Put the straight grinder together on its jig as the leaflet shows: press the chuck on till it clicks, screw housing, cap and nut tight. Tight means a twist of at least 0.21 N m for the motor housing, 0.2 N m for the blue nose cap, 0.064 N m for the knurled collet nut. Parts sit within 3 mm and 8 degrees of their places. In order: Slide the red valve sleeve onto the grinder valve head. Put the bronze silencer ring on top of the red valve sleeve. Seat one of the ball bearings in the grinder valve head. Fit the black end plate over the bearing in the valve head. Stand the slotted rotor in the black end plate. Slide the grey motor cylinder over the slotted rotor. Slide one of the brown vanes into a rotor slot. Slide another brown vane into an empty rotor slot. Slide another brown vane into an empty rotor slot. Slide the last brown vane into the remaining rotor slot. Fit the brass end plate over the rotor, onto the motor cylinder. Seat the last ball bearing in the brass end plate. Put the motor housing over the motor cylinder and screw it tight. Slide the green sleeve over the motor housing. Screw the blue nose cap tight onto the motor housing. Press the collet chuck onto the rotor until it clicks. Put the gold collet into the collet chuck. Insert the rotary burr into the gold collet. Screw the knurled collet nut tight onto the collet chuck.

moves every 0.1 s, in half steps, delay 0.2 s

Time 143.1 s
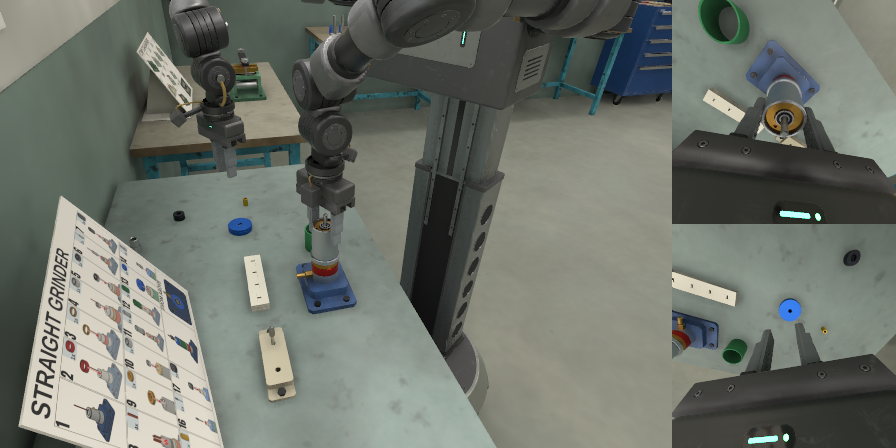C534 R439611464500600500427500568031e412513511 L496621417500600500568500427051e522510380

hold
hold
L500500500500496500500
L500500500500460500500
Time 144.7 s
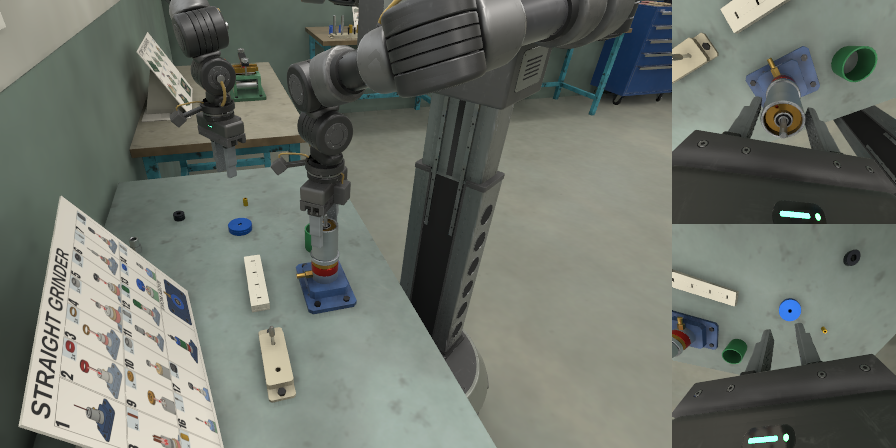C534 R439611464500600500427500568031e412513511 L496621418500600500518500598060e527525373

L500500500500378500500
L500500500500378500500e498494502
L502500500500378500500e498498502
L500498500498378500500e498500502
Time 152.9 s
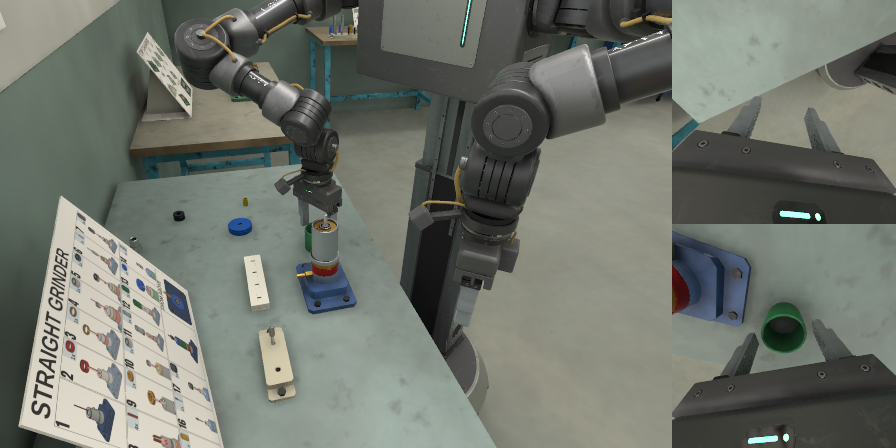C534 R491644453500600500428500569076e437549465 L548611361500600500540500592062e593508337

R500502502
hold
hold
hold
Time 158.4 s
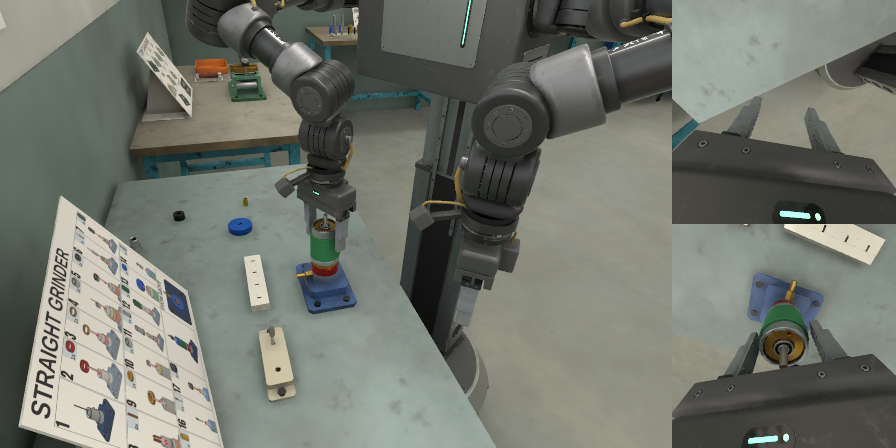C534 R496624418500600500428500569069e451524445 L548611361500600500540500592062e593508337

R500430500
R500408500
R494400506500496500500
R481402518500490500500e478418526
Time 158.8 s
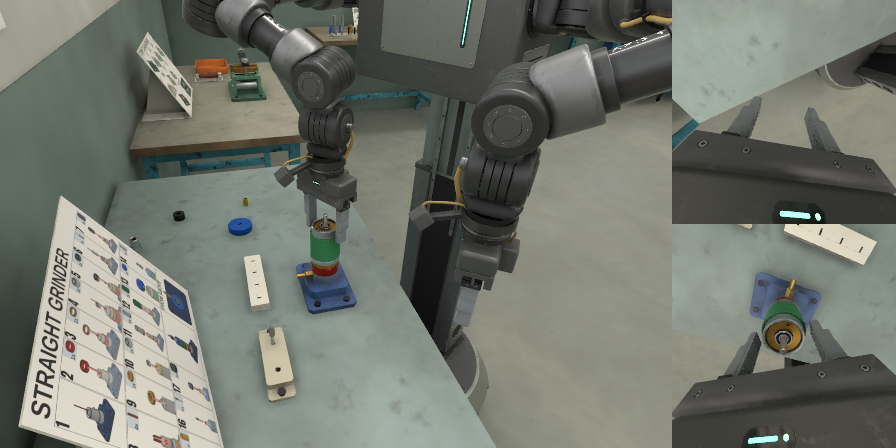C534 R496614418500600499428500569069e449514445 L548611361500600500540500592062e593508337

R461438537502482500507e463440539
R437496559502472500500e440484555
R420546575502466500500
R416568577500464500500
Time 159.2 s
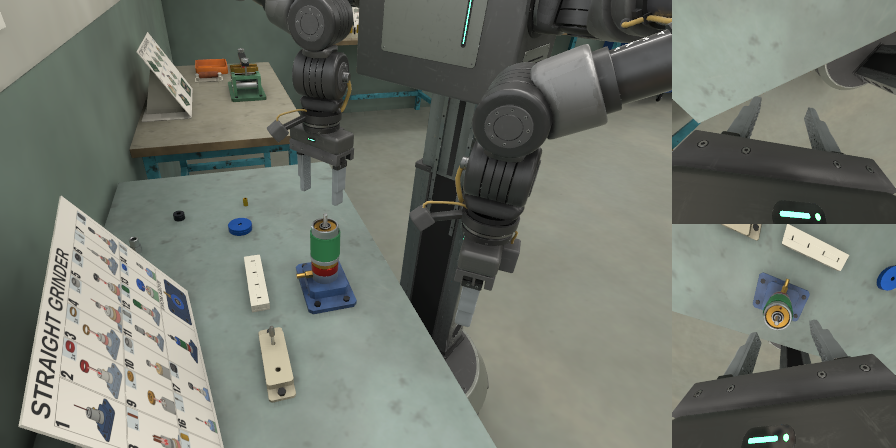C534 R491599423500600500422500562073e442503453 L549611361500600500540500592062e593508337

R418576577500462500500
R420576577500462500500 L500500500
R420576577500464500500
R420576577500464500500e447546593
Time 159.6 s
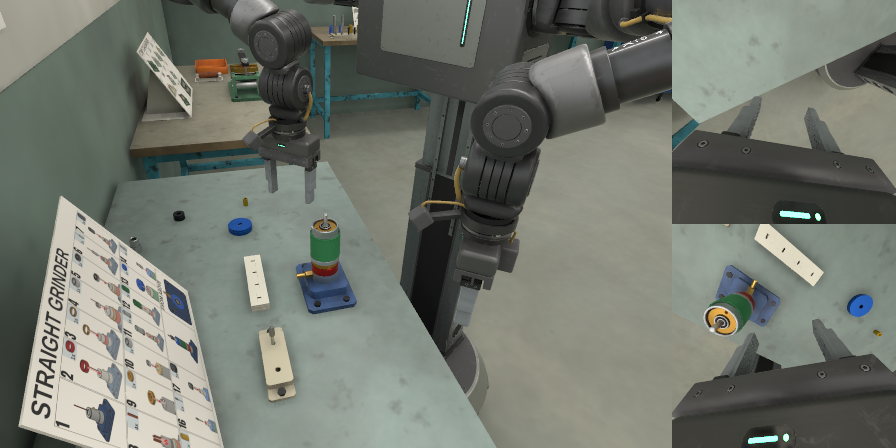C534 R474612438500600500408500540076e428514468 L548611361500600500540500592062e593508337

R418576577500464502500
R418574575500464502500
R420574575500464500500e463562617
R424572572500464500500
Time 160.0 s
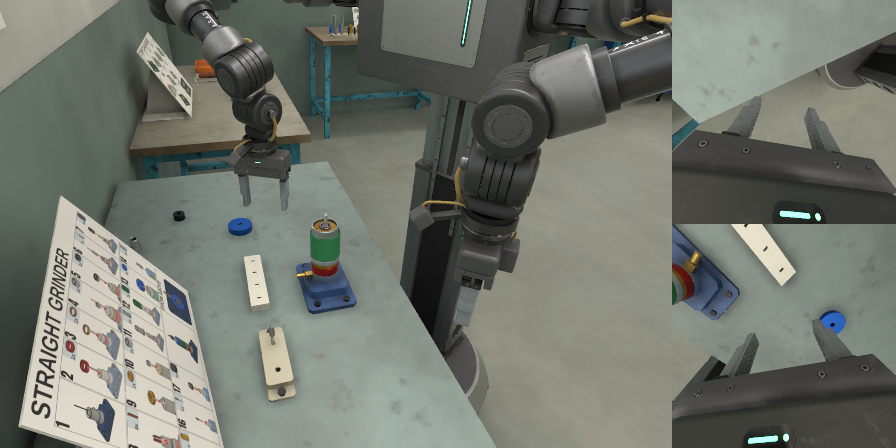C534 R458627453500600500401500516076e418524487 L548611361500600500540500592062e593508337

R433564566500468500500
R450546548498476502500e494536571
R470528528498486500500e498530552
R487512513500494500500e498514528
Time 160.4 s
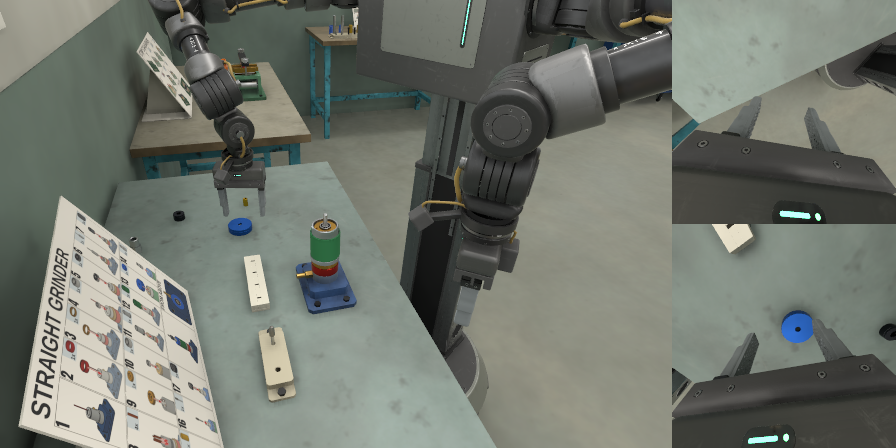C534 R444641467500600500400500493076e414533507 L548611361500600500540500592062e593508337

Re500504506
hold
hold
R502518500
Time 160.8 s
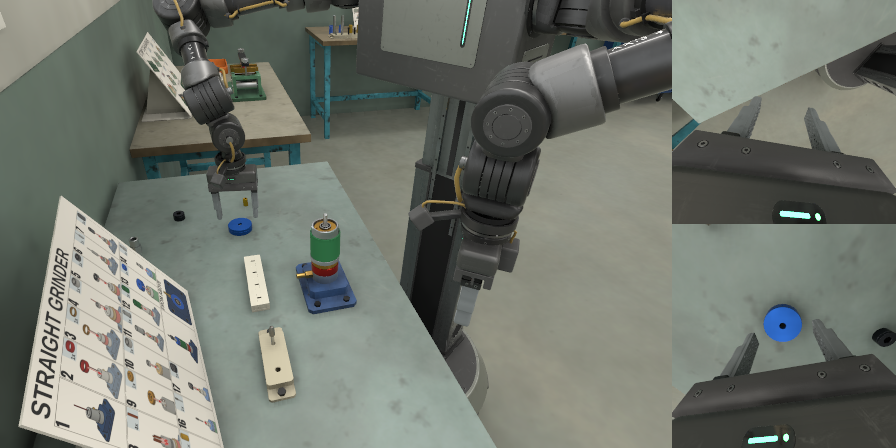C534 R441644470500600500401500489076e414535510 L548611361500600500540500592062e593508337

R504536502
R504544502
R502538500
R500524500
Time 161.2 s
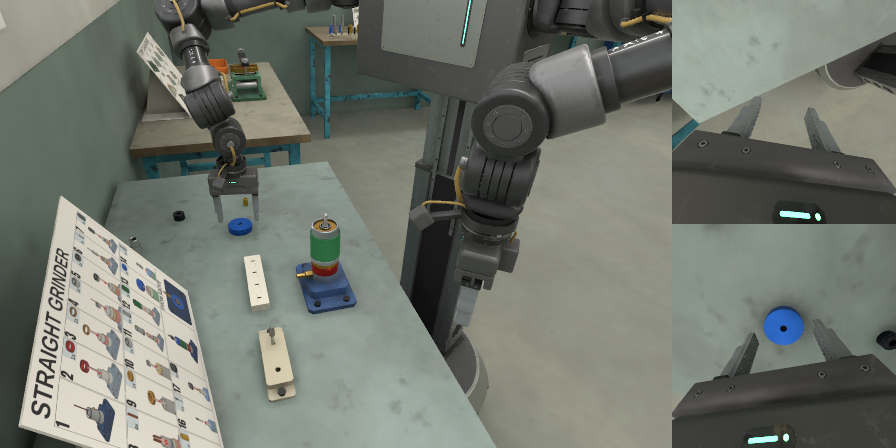C534 R442648470500600500401500489076e415539509 L548611361500600500540500592062e593508337

R500510500498500500475
hold
hold
hold
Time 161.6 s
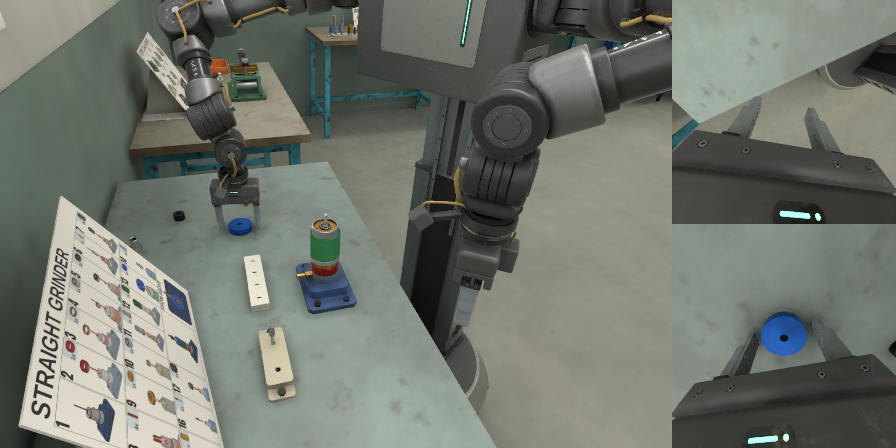C534 R441653470500600500401500489065e416542509 L548611361500600500540500592062e593508337

R502496500500498500500
R509478493500492500492
R519456482500482500500
R541438459500462500500
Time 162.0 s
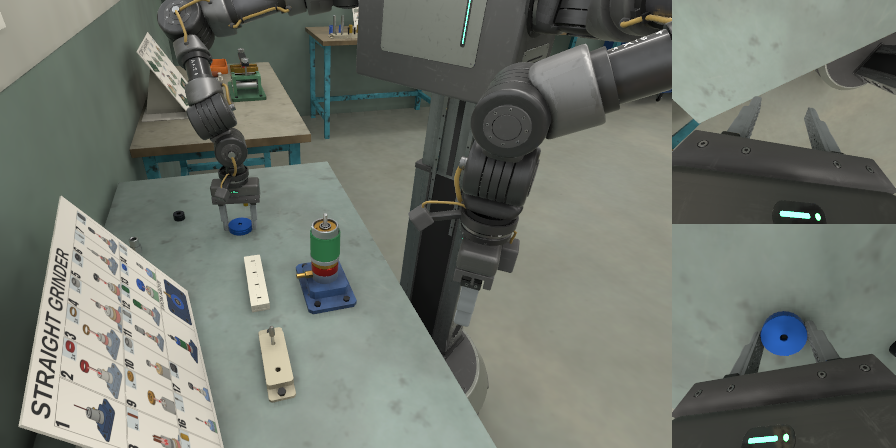C534 R442651470500600499401500487058e416541509 L548611361500600500540500592062e593508337

R563428439502442500500
R576426428502432502500
R578424424500430502500e527448385
R578424424500430500500
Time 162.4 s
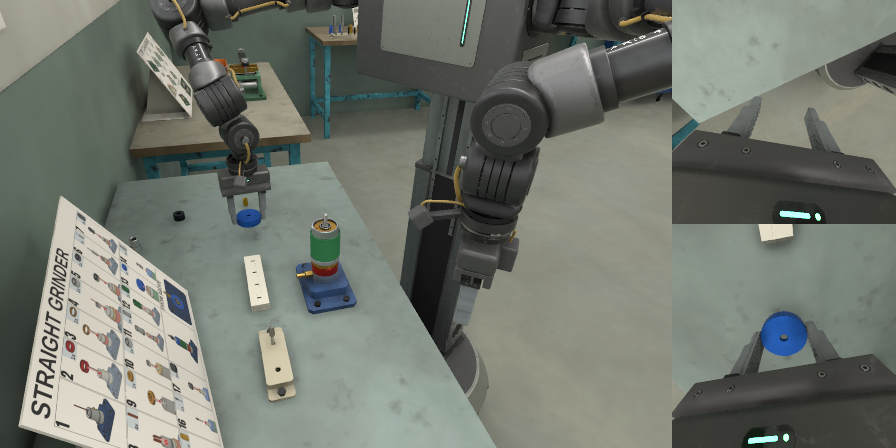C534 R453638459500600500412500453058e417533495 L548611361500600500540500592062e593508337

R578424426500428500500
R579426430502428500500
R578426428502430500500
R578426426500430500500
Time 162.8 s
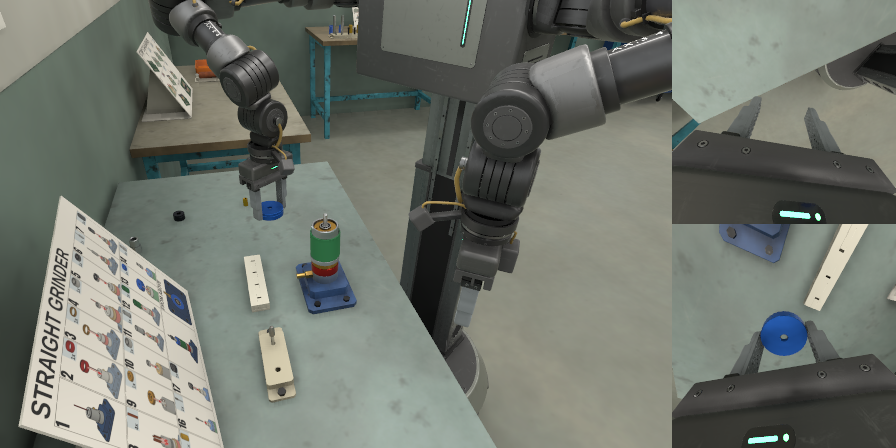C534 R469622444500600500445500416058e425522473 L548611361500600500540500592062e593508337

R578426426500428500500
R576426428500428500500e568432426
R576428428500430500500e575430432
R569454436500438500500
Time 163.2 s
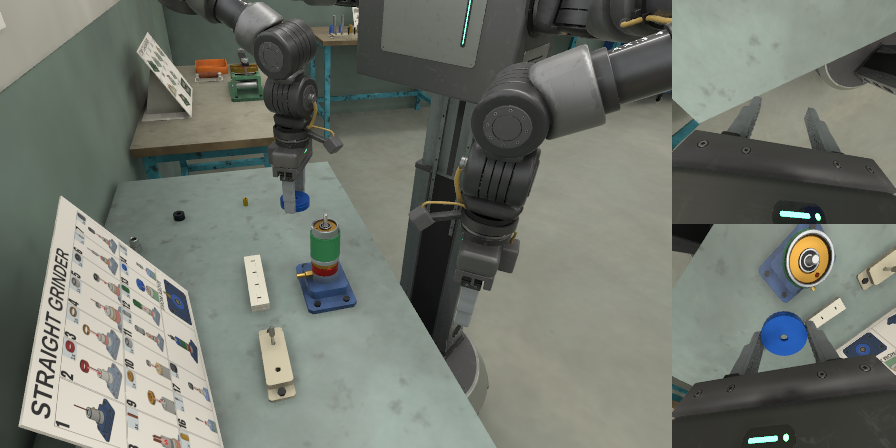C534 R484607429500600500493500400058e438510456 L548611361500600500540500592062e593508337

R560484445500448498500
R533516467500470498500
R511532487
R500528500500498500500
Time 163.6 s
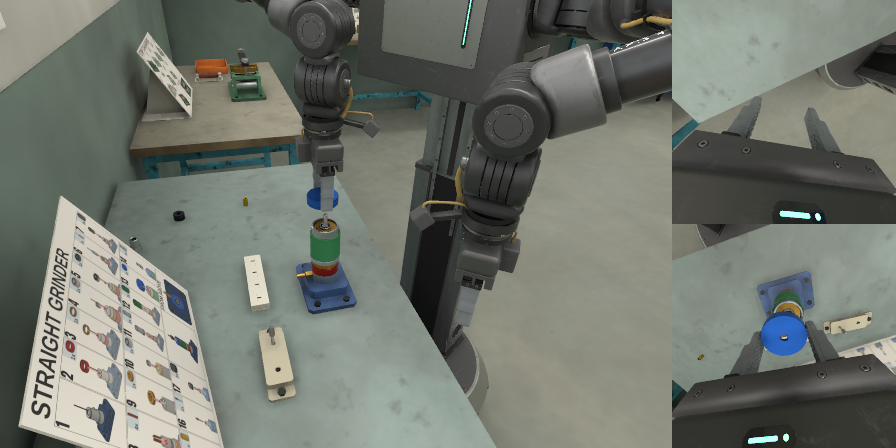C534 R496603418500600500528500404058e450505446 L549611361500600500540500592062e593508337

hold
hold
hold
hold
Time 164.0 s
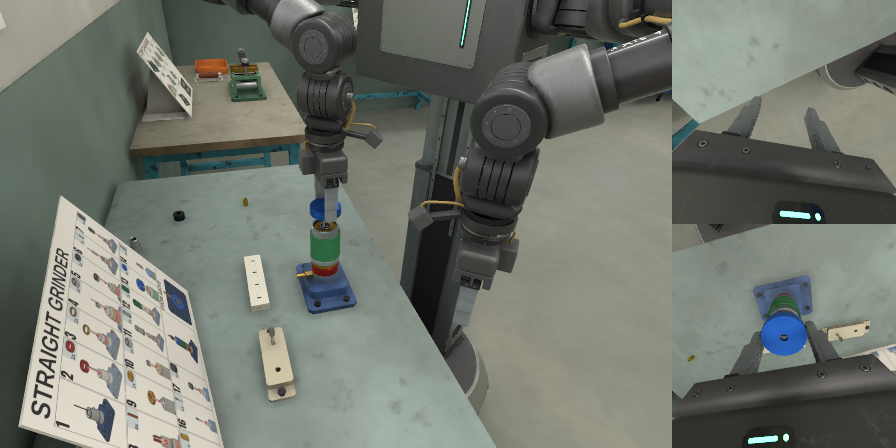C534 R496606418500600500529500404058e450508445 L548611361500600500540500592062e593508337

R498502500
R498506500
R498510500
R500512500
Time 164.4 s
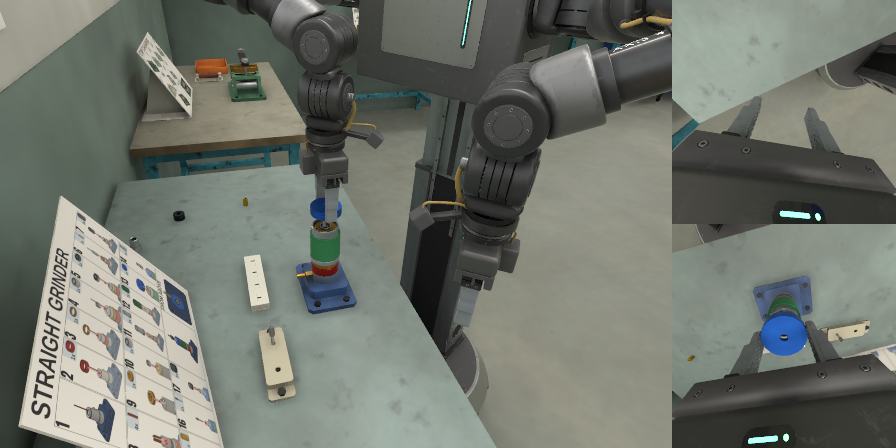C534 R496607418500600500529500404058e450508445 L548611361500600500540500592062e593508337

R500512500
R500508500
R500506500
R500506500
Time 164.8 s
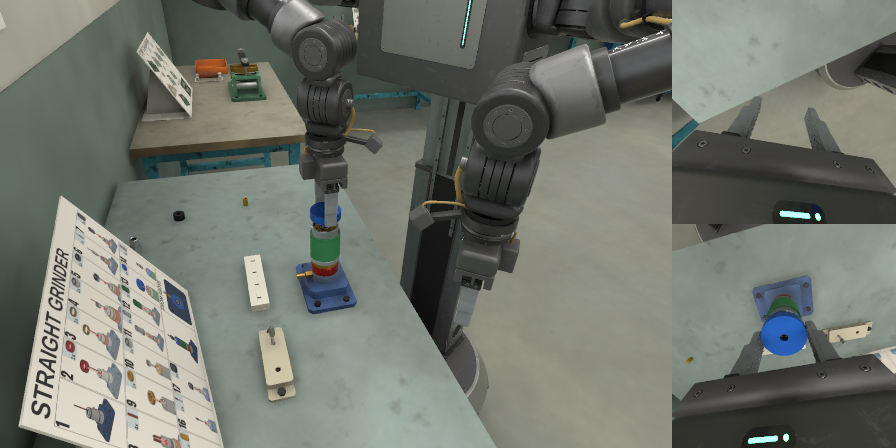C534 R496609418500600500529500404058e450510445 L548611361500600500540500592062e593508337

R500510500
R500510500
R500512500
R500512500
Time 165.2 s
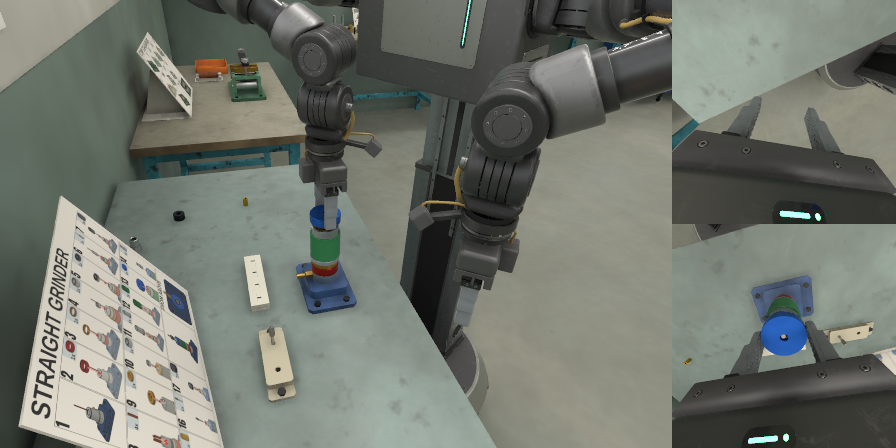C534 R496611417500600500529500404058e450511445 L548611361500600500540500592062e593508337

R500512502
R500510500
R500510500
R500510500
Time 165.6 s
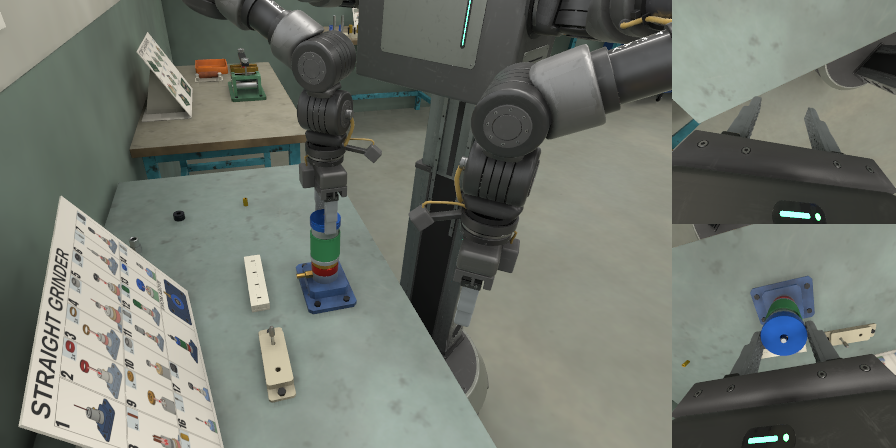C534 R496613418500600500529500404058e451513445 L548611361500600500540500592062e593508337

R500508500498500500500
hold
hold
R502500500500546500500
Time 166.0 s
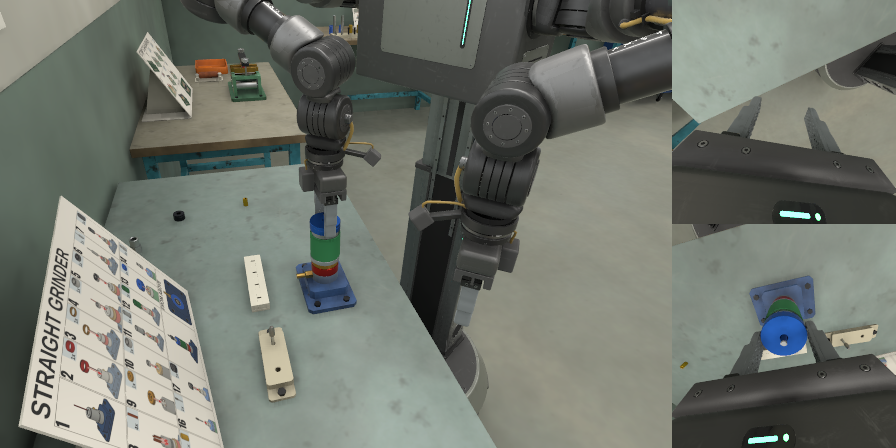C534 R496615418500600500529500404058e451514445 L548611361500600500540500592062e593508337

R500500500500594500500
R500500500498618500500
R500500500498618500500
R500500500500620500500
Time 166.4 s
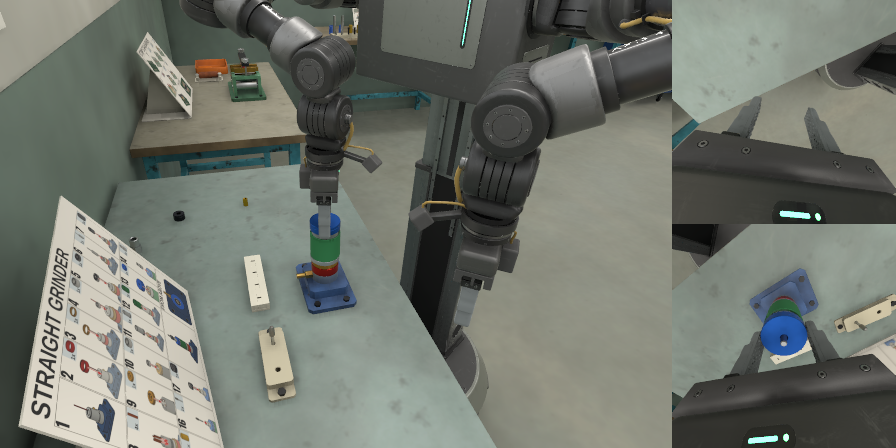C534 R496615418500600500479500402058e449517445 L548611361500600500540500592062e593508337

R500500500500620500500e502504498
R500502500500620500500e504496496
R500502500500620500500
R500500500500618500500e502502498
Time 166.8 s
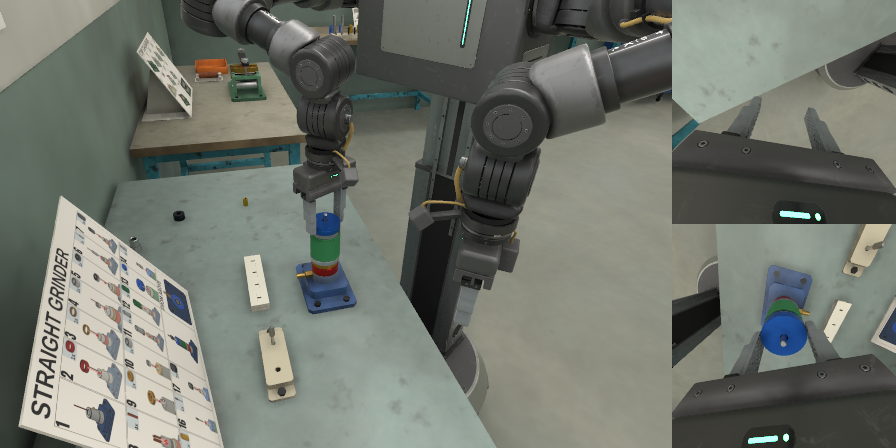C534 R496615418500600500413500451058e449519446 L548611361500600500540500592062e593508337

R500500500500618500500e504496496
R500502500500618500500
R502500500500620500500e500502500
R500500500500622500500e504496496
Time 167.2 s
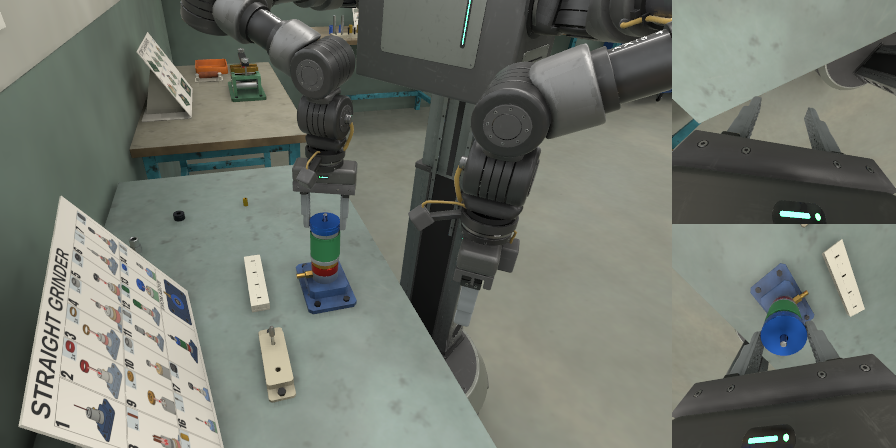C534 R496615418500600500405500530058e449520446 L548611361500600500540500592062e593509337

R502502500500620500500
R502502500500618500500e504494498
R502500500500618500500e502494498
R502502500500618500500
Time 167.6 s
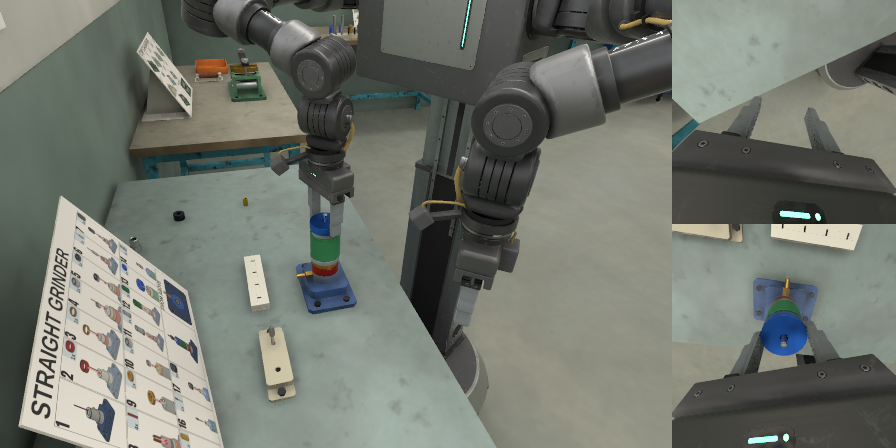C534 R496615418500600500460500592058e449520446 L548611361500600500540500592062e593508337

R502500500500620498500e500500498
R502500500500620498500
R502502500500618500500e498506502
R502500500500620498500e500498498
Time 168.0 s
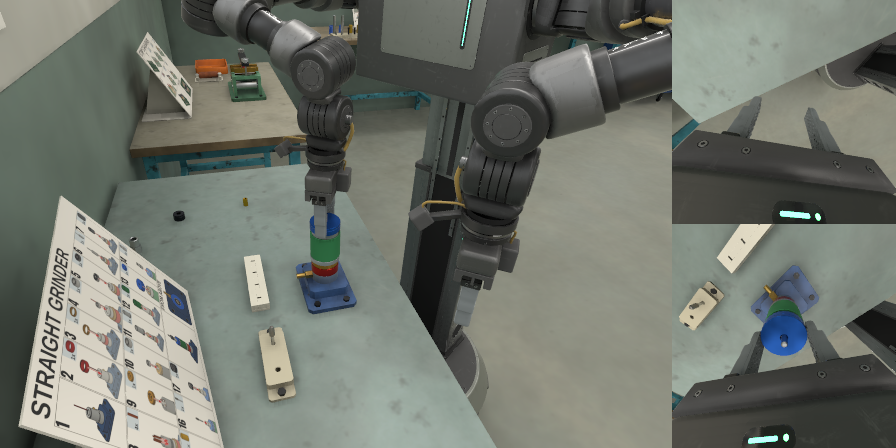C534 R496615418500600500540500592058e449519445 L548611361500600500540500592062e593508337

R502500500500620498500
R502502500500620500500e498510502
R502500500500614498500
R502500500500590498500
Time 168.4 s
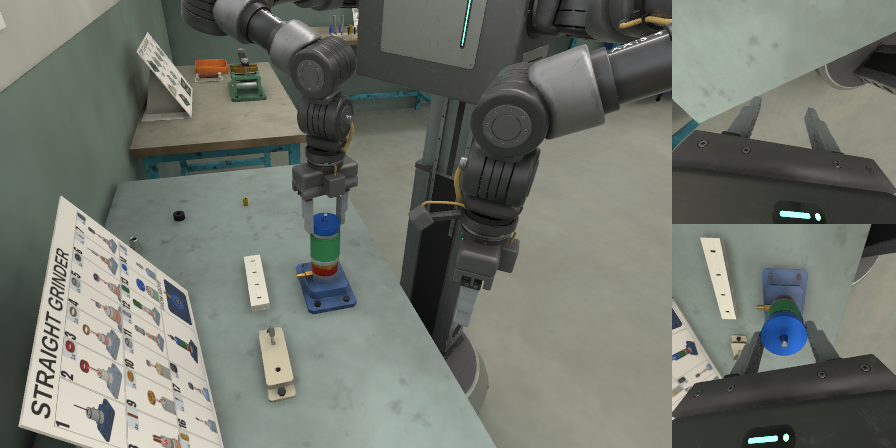C534 R496615418500600501595500531058e449520446 L548611361500600500540500592062e593508337

R502500500500558500500
R500500500500528500500
hold
hold
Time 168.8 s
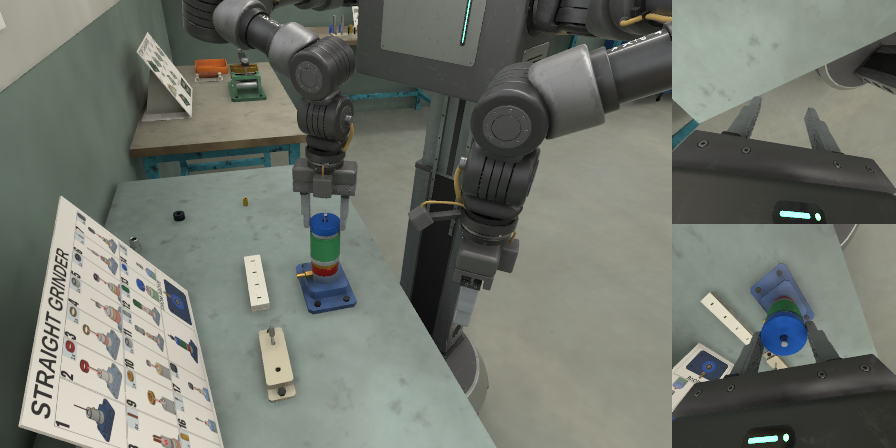C534 R496615418500600501599500486058e448523446 L548611361500600500540500592062e593508337

R500502500500500500510
hold
hold
hold
R500500500500492500500
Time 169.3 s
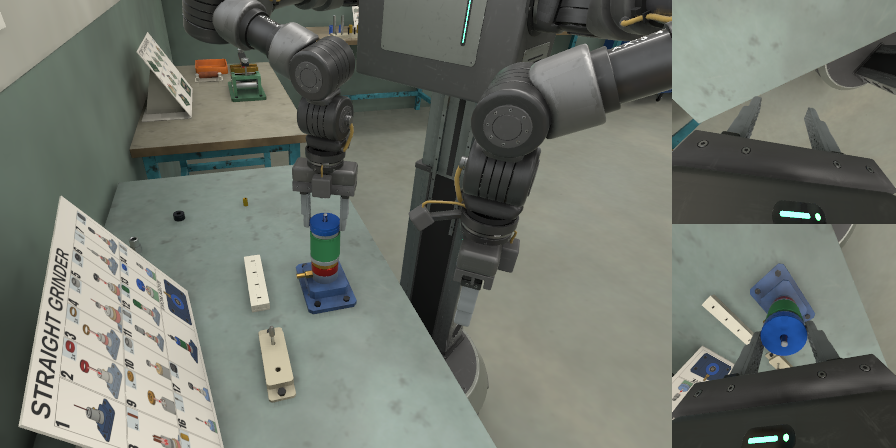C534 R496615418500600500599500485065e448523447 L548611361500600500540500592062e593508337

R500498500500452500500e504484496
R500496500500406500500
R500496500500380500500
R500498500500376500500e507474493
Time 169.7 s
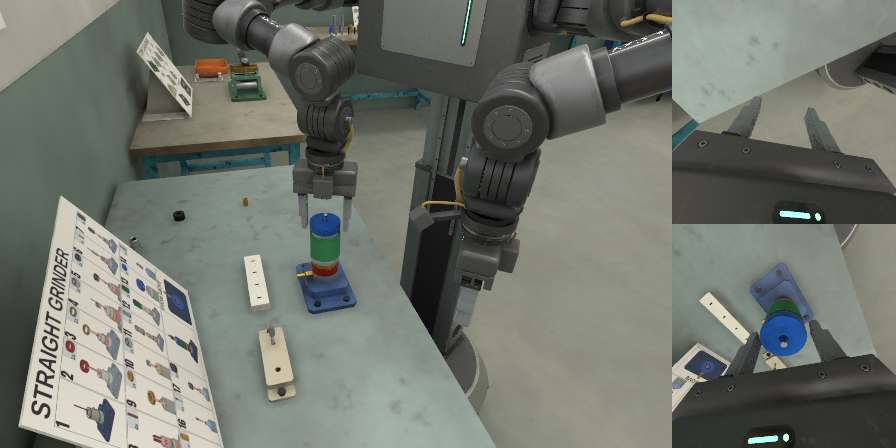C534 R496615418500600501600500507068e449521446 L548611361500600500540500592062e593508337

R500500502500374500500
R500500502500374500500
R500500500500374500500e509474493
R500500500500374500500
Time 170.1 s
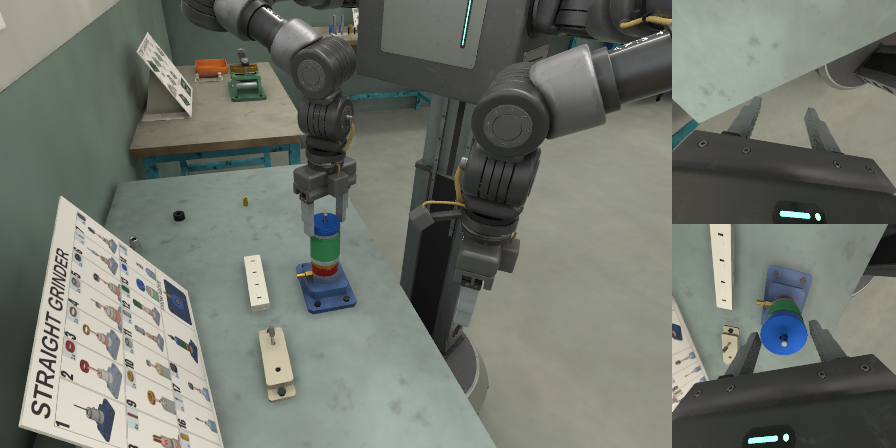C534 R496615418500600500560500580068e450516445 L548611361500600500540500592062e593508337

R500498500500376500500
R502500502500374500500e511472493
R500500500500374500500
R500500500500376500500
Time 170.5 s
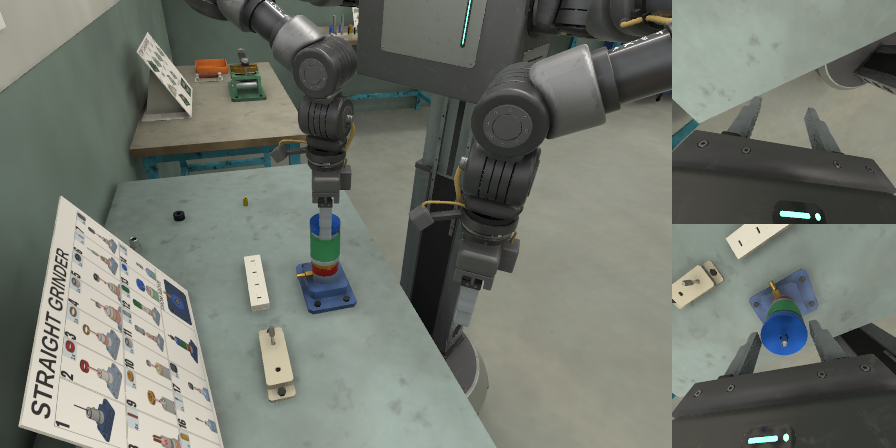C534 R496615418499600500476499597068e453511443 L548611361500600500540500592062e593508337

R500500500500374500500
R500498500500374500500e514470495
R500498500500374500500e508484497
R500498500500374500500
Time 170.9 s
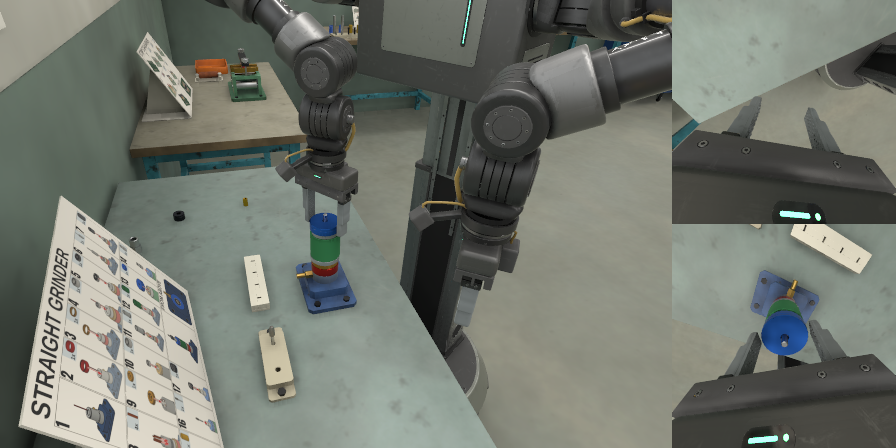C534 R496615418499600500410499543068e456506442 L548611361500600500540500592062e593508337

R500500502500374500500e494502502
R498500500500374500500e494504502
R500500500500376498500
R500500500500380500500e500502500
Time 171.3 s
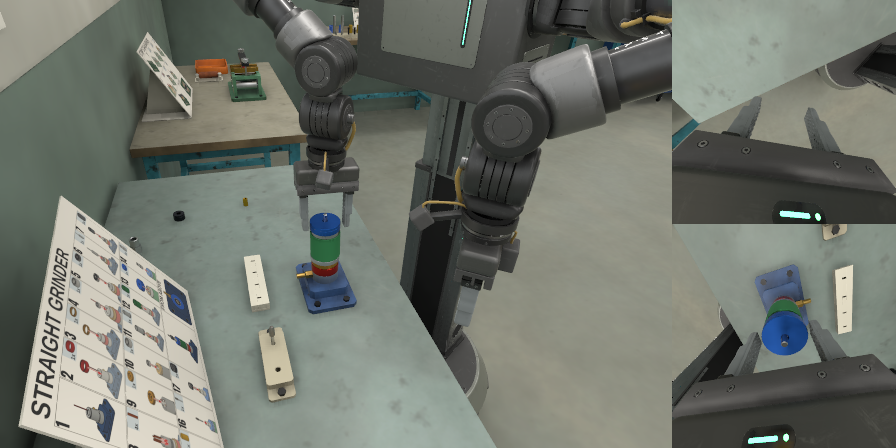C534 R496615418500600500409500458068e456505442 L548611361500600500540500592062e593508337

R500500500500406500500
R500500500500440500483
R498500500500472500500
hold
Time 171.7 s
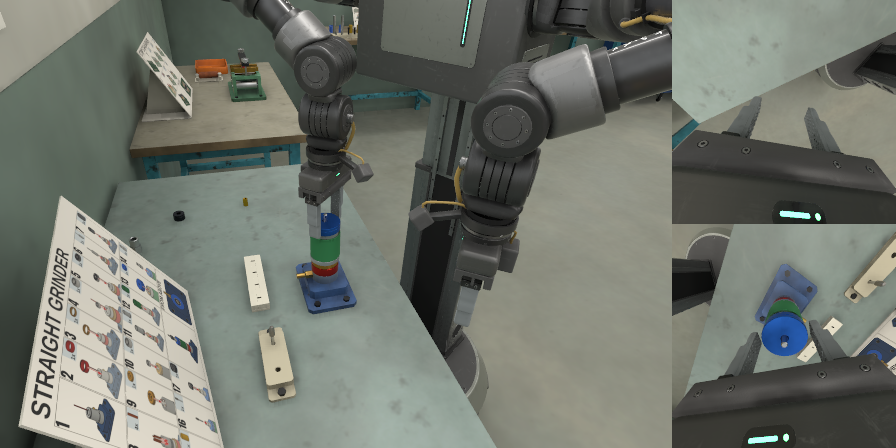C534 R496615417500600500461500408068e456505442 L548611361500600500540500592062e593508337

hold
R500500500500508500500
R500500500500548500500
R500500500500594500490
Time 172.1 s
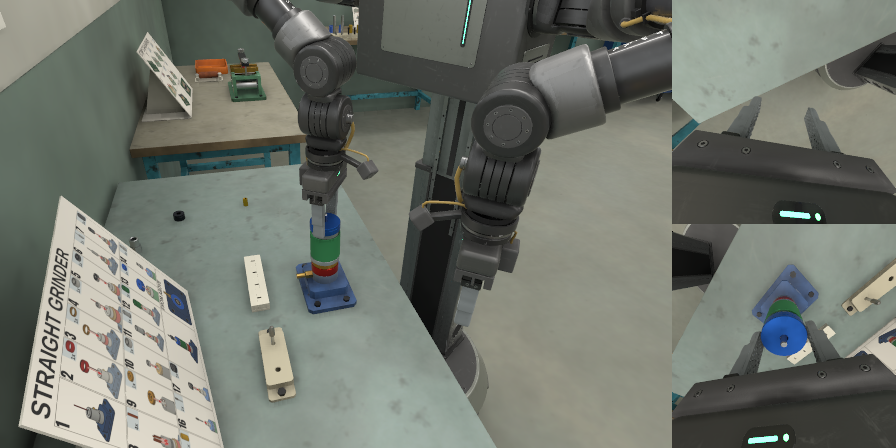C534 R496615418500600500467500405059e456505442 L548611361500600500540500592062e593508337

R500500500500622500500
R500500500500628500500
R500500500500626500500
R500500502500626500500
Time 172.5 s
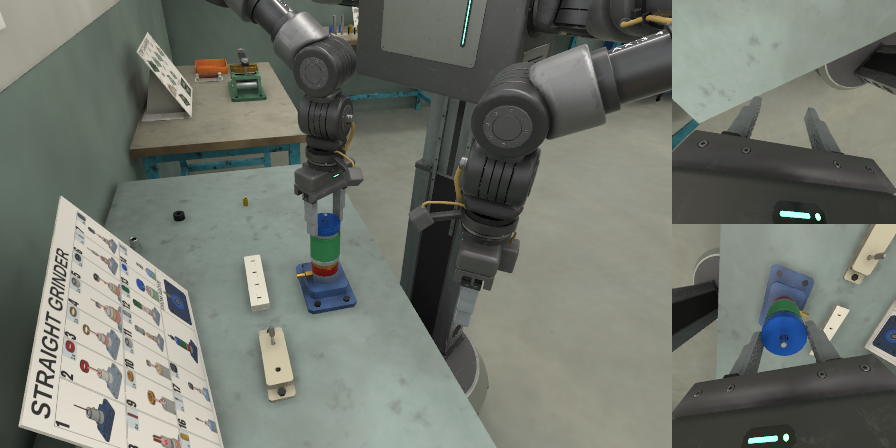C534 R496615417500600500417500444059e453510443 L548611361500600500540500592062e593508337

R500500502500628500500e489524507
R500500502500628500500
R502500502500628500500
R502500502500626500500
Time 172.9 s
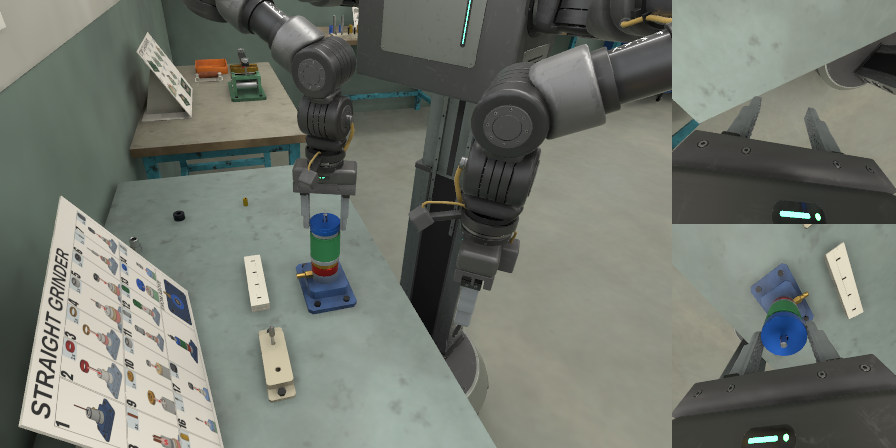C534 R496615417500600500404500529059e450515445 L548611361500600500540500592062e593508337

R502500502500628500500e494520504
R502500500500626500500e498514502
R502500500500628500500e500496500
R502500500500628500500
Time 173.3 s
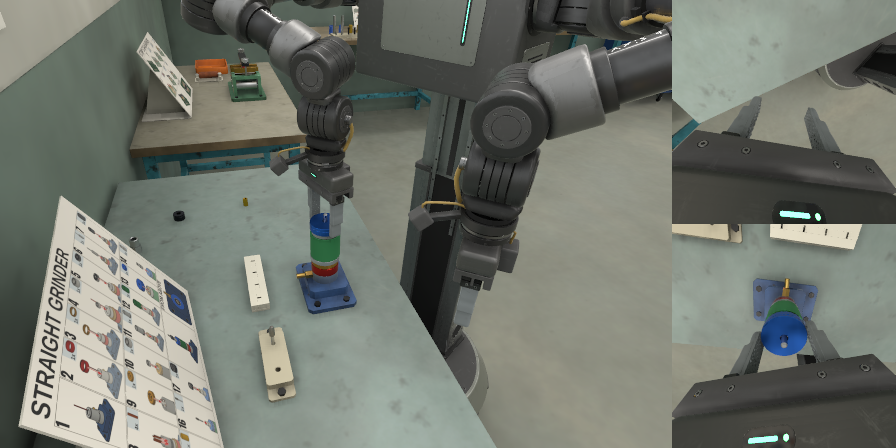C534 R496615418500600500462500593059e449520446 L548611361500600500540500592062e593508337

R502500500500628500500e502502498
R502500500500628498500e500496498
R502500500500626500500
R502500500500626500500e500500500
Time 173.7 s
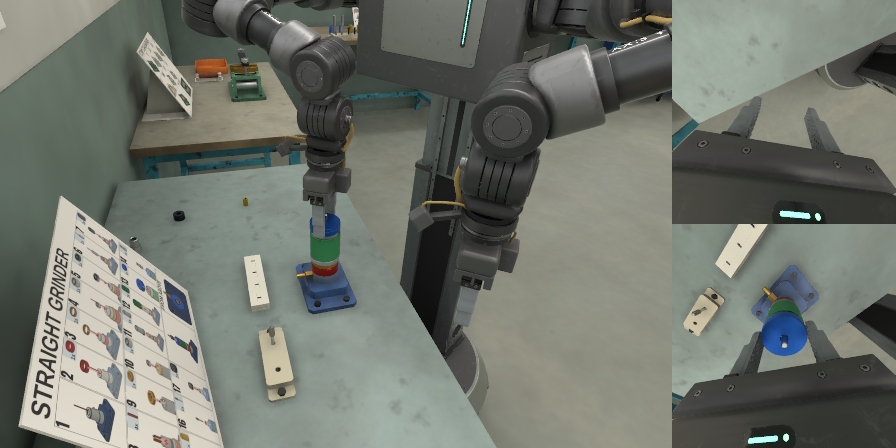C534 R496615418500600501548500588059e449519446 L548611361500600500540500592062e593508337

R502500500500628498500e500498498
R502500498500622500500
R502500498500594500500
R502500498498560500500
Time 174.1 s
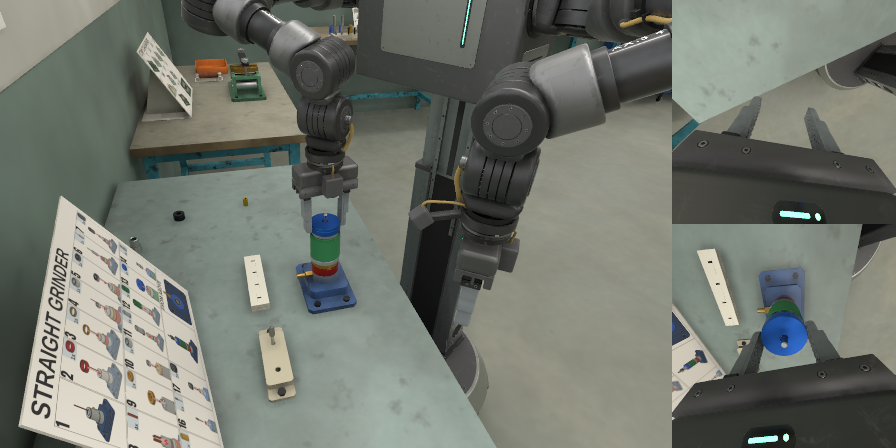C534 R496615418500600501598500519059e449520446 L548611361500600500540500592062e593509337

R502500498498530500500
hold
hold
hold
